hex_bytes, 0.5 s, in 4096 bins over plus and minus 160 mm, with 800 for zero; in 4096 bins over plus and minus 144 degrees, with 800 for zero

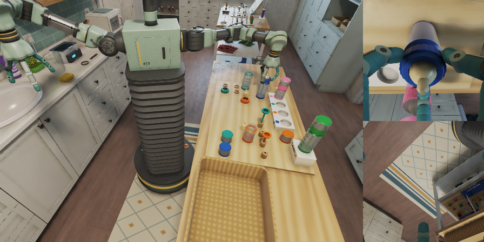R -581 388 664, 0 100 0, 99 0 12, 142, tips 0 -82 147, 71 41 147, -71 41 147. L 531 627 1066, 1 100 0, -29 0 96, 51, tips 0 33 146, 29 -17 146, -30 -17 146. Base. Camera 780, 0 68 73, 100 0 0

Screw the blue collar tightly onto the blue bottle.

8008008008008008000008008008008008008008008008007FA7F7800800802B68BE7800800800800800800800800800800800800
